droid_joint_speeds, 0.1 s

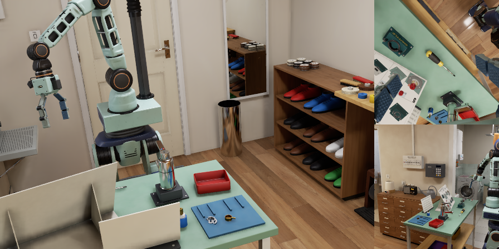R joints 87 3 28 120 13 55 -125, 273 -302 286, 21 5 -98, -84 51 -16, 138. Torso joints 442. Base. Camera 1865 -289 838, -88 29 -37, 34 94 -8

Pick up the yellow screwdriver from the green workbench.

[-0.52, 0.71, -0.37, -0.54, 0.05, 0.33, -0.30, 0.00, -0.006, 0.000, 0.000, 0.00]
